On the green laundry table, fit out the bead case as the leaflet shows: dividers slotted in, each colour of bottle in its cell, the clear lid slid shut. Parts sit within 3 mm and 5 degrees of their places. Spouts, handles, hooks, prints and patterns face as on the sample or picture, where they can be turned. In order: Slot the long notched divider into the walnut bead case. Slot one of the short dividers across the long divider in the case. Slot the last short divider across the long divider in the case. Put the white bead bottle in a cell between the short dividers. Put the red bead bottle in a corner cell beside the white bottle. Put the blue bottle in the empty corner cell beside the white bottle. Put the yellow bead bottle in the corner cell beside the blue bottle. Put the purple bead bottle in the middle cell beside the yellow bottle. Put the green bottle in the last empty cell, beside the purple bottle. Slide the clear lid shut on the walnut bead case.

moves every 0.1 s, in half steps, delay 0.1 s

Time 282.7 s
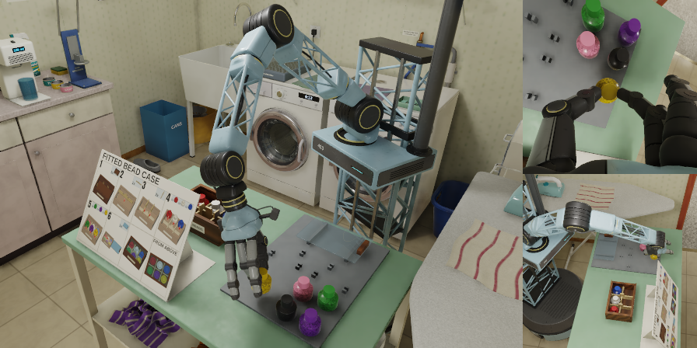C531 R501680452532590471464483408024t500474676i530599675m500522678r470599675e509554565

R469480614499536498500
R470482613499536498500i500496501
R471482610499536498500
R466482611499536498500
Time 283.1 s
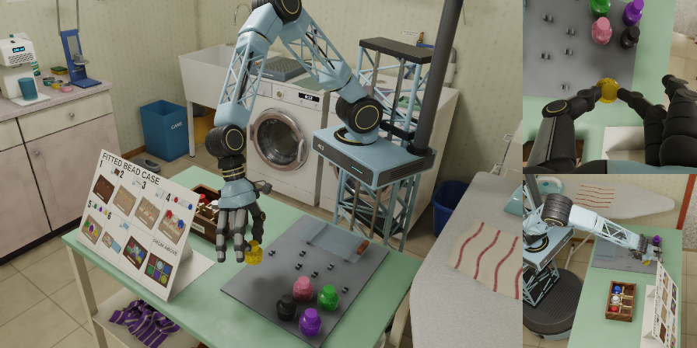C531 R495676475523589462441482421024t500474676i530594676m500522678r470598675e516541584

R464482610499538498500
R460484605499538498500
R457484600498538501500
R451486592498538501500
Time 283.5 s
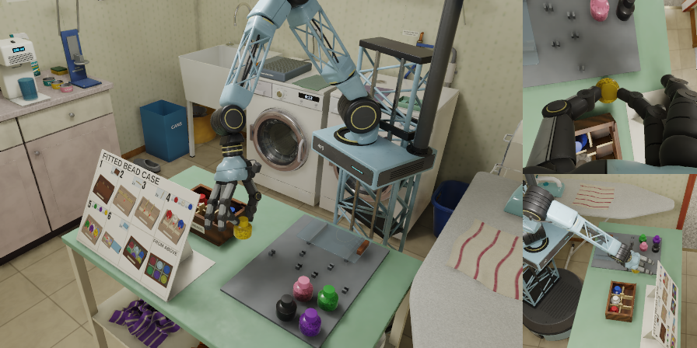C531 R486673498512589455421481441024t500474676i530594676m500522678r470598676e524532599

R448486585500538500500
R441488575499538498500
R438492562498536501500
R444496548498530501500
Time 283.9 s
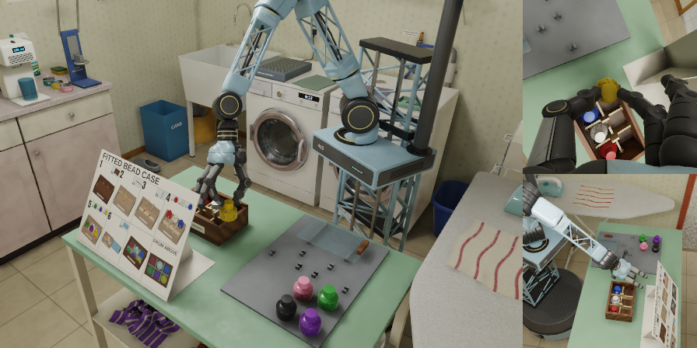C531 R474670514499588452408480465024t500474676i530594676m500522678r470598676e531528607

R461506531500520500500
R477514516500512500500
R490512507
hold
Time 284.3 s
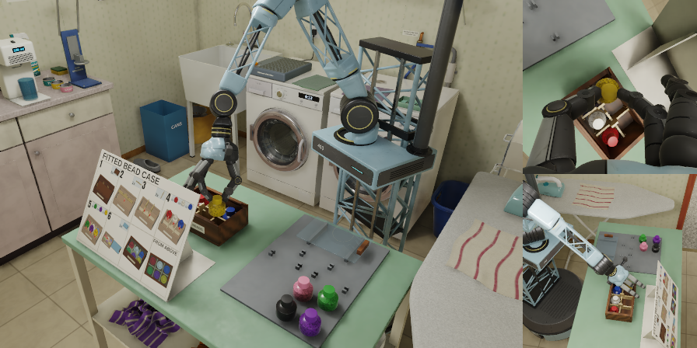C531 R468672518494588452405480475024t500474676i530594676m500522678r470598676e530528609

hold
hold
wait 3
R500508497t500507498m500491497r500499500
R500520497t500506498m500492498
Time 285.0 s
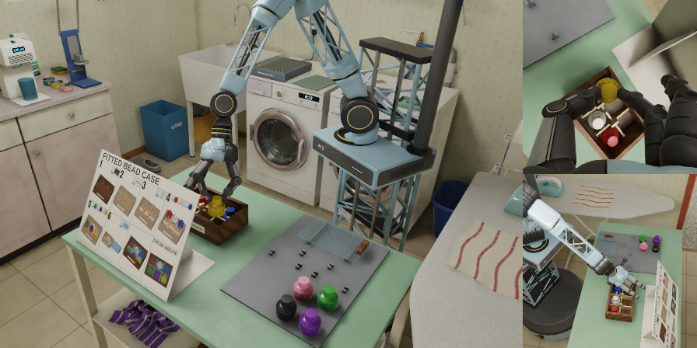C531 R468672518494588452405480475024t500474676i530594676m500522678r470598676e529528608

R499536498t500505498i500501500m500493498
R500548500i500503499
R500554500i500504498m500494498r500502499
R500554500t500504499i500505498r500504498
